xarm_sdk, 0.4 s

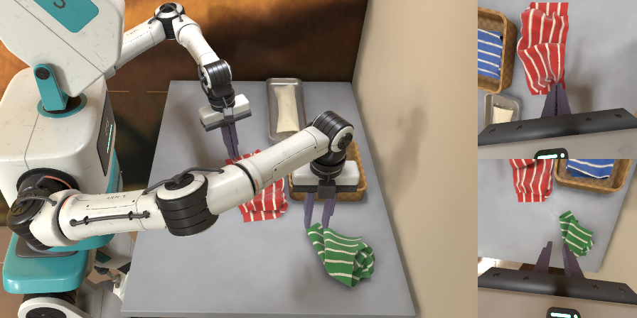R 596 -195 132, 0 0 -100, 99 -10 0, 27. L 443 135 52, 15 -4 -99, -95 -28 -13, 2. Base. Camera 357 -829 938, 8 72 -68, 99 -10 0
right.set_servo_cartesian([596.3, -194.6, 132.2, 179.9, 0.0, 84.0])
right.set_gripper_position(182)
left.set_servo_cartesian([442.6, 134.9, 52.1, -172.6, -4.7, -74.5])
left.set_gripper_position(14)
base.move(0.0, 0.0, 0.0)

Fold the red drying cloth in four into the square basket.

right.set_servo_cartesian([596.5, -194.4, 132.0, 179.9, 0.0, 84.0])
left.set_servo_cartesian([456.6, 157.2, 61.7, -169.5, -6.0, -79.5])
left.set_gripper_position(19)
base.move(-0.1, 0.0, 0.0)
